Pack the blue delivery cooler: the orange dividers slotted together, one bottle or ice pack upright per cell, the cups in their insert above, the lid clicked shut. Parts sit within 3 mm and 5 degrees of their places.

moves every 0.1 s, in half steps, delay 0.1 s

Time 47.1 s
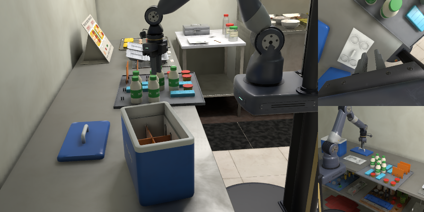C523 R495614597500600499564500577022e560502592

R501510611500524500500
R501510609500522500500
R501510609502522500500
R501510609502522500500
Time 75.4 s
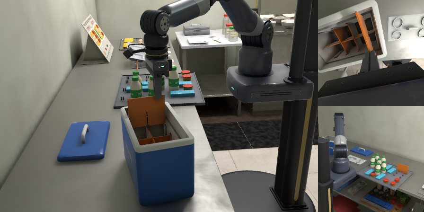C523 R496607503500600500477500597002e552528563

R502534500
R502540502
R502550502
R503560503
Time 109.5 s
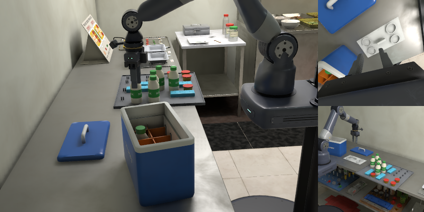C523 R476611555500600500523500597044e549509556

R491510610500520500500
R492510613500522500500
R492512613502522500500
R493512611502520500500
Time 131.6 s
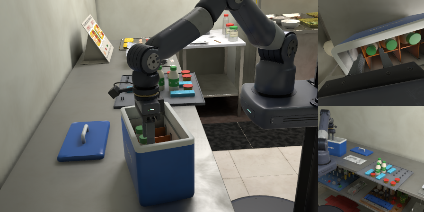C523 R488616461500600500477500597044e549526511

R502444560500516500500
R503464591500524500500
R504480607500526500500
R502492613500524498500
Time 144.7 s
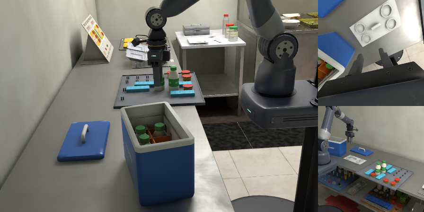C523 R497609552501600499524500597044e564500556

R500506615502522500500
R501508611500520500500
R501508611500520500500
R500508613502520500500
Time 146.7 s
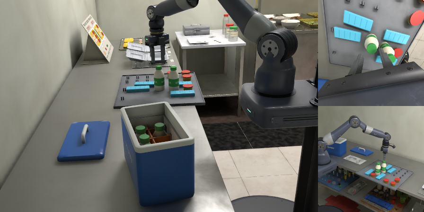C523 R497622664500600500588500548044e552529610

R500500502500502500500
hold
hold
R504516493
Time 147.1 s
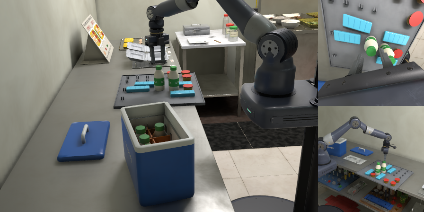C523 R497622665501600499588500547044e552529610

R505534487
R504540489500502500500
R503534497
R502520500
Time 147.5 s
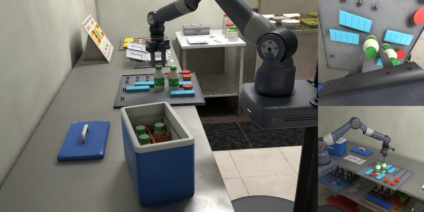C523 R498629663501600500589500547044e551531611

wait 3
R500498498
hold
R501498494
R501498494
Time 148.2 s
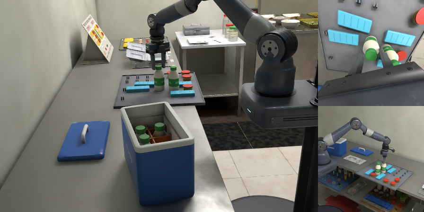C523 R498630663501600500589500546044e551532611

hold
hold
R500498498500500500483
hold
hold
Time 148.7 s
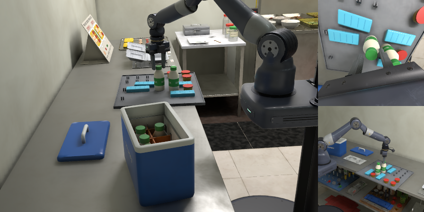C523 R497630662501600500589500546037e551531611

hold
R503494497500498500500
R503472488500494500500
R502448474500488500496
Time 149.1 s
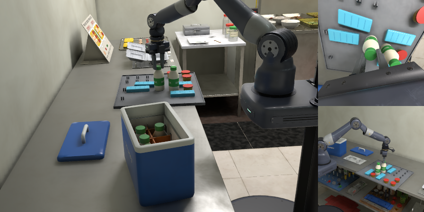C523 R498630662501600499588500548031e551530610

R502440443502482500500
R502444415500478500500
R501448400500476500500
R501454398500478500500
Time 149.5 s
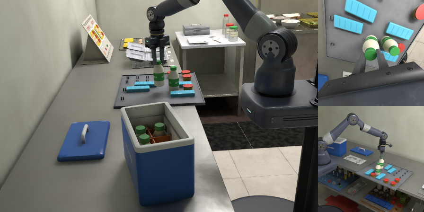C523 R497618648501600500581500559031e555518599

R501458398500480500500
R503460398498480500500
R503462398498480500500
R501464398500480500500
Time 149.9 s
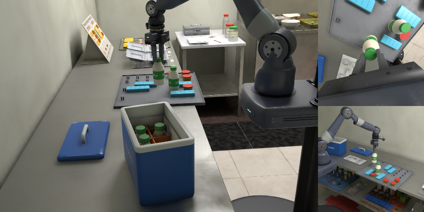C523 R498610626501600500570500571031e560507586

R502464396500482500500
R502464396500482500500
R502466396498482500500
R502466396498480500500
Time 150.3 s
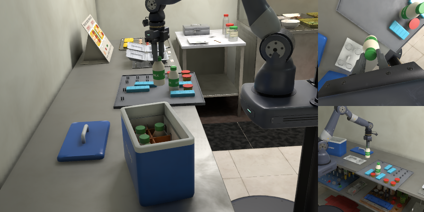C523 R498602604501600500560499580031e565501574

R502466396500482502500
R503468398500482502500
R502468396498482500500
R501468398498482500500
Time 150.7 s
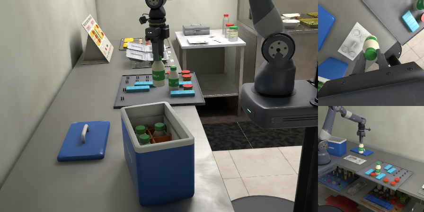C523 R498596582500600500548500588031e571497564

R502468396500482500500
R502468396500482500500
R502470396498482500500
R502470396498482500500
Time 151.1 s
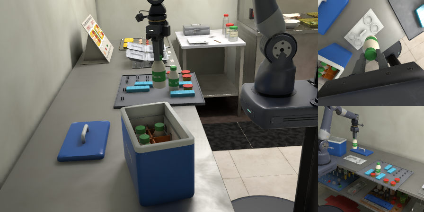C523 R498589559501600500536499593031e575495557

R502470396500482500500
R501472398500482500500
R502472396498480500500
R502474396498480502500
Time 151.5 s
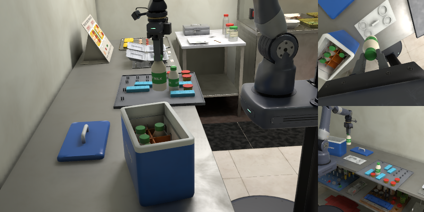C523 R498584537501600501522499597031e575495551

R502476396498480502500
R502476396498482500500
R502478396500480500500
R502482396500480500500
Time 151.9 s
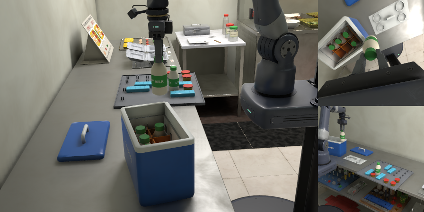C523 R498579514501600500508500600031e573497543

R502486396498480500500
R502490394498478500500
R504500396500474502500
R502510404500476502500
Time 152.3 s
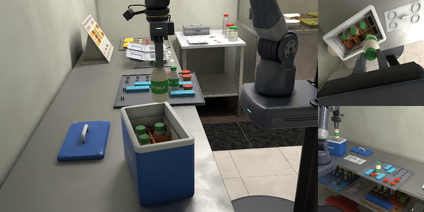C523 R498577491501600500491500600031e568502533

R502524433498480500500
R502532464498484500500
R503520488
hold
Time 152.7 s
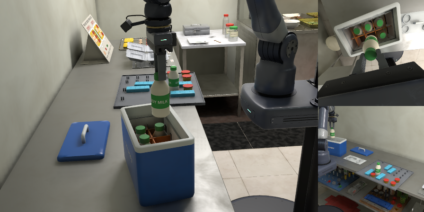C523 R498582477501600500477500597031e565505527

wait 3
R502498502
R501498504
R503498507
R503496507
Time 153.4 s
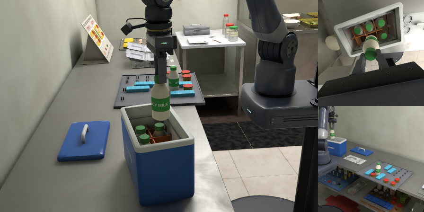C523 R498583478501600500477500597031e565505527

hold
hold
hold
R509524508
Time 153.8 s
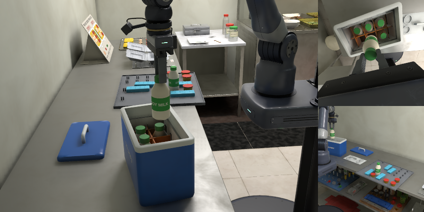C523 R499582478501600500477500597031e565505527

R514552511
R510572508
R505582503
R502590502
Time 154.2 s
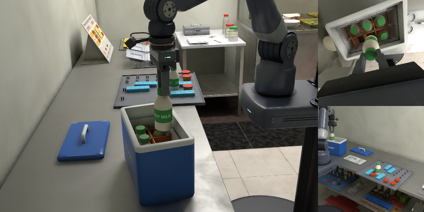C523 R500597479501600500477500597031e563507526

R502590502
R502588502
R502584502
R502570502
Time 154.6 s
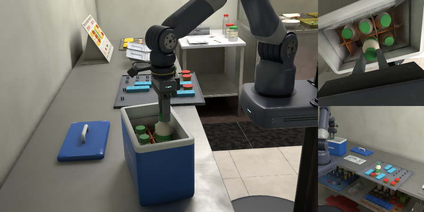C523 R500617479501600500477500597031e557512521

R502554502
R503540503
R503528503
R502512502
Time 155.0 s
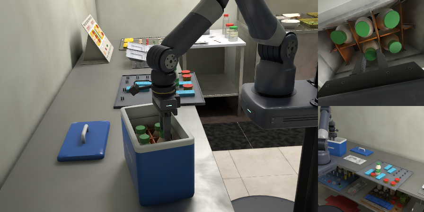C523 R500627479501600500477500597031e554516519

hold
R502498500
hold
R502500502500500502513
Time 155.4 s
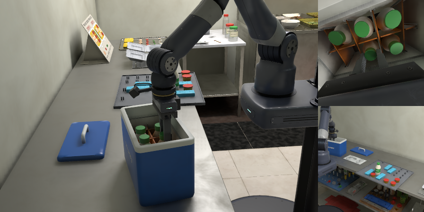C523 R500628479501600500477500597031e554517519

R502500502
hold
hold
R502492502
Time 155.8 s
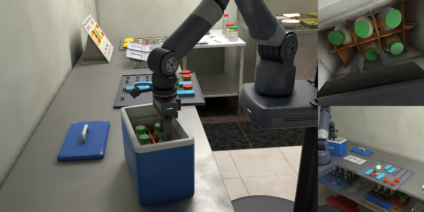C523 R501628479500600500477500597044e554516519

R502470502
R502446502
R502430502
R500426508500502500500
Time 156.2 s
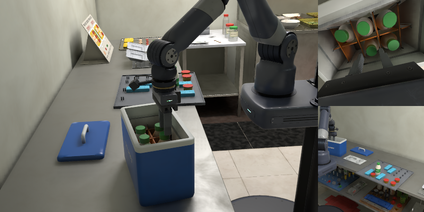C523 R500618479500600500477500597044e557512521

R505438536500514498500
R508454569500526498500
R509474594500530500500
R509486608500530500500
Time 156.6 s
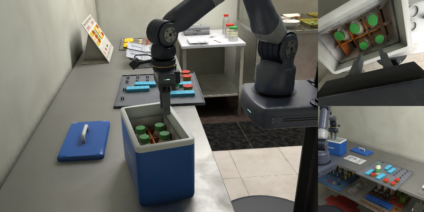C523 R501608492500600500493500600044e562505530

R511494613500528500500
R511498613500526500500
R509500612502526500500
R509502610502524500500
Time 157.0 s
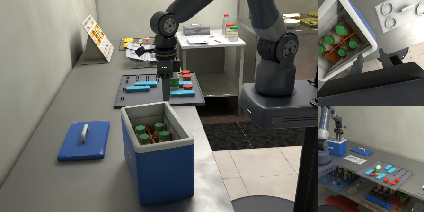C523 R503608516500600500513500599044e567500542

R509502612502524500500
R511504613500524500500
R511506613500524500500
R511506613502524500500
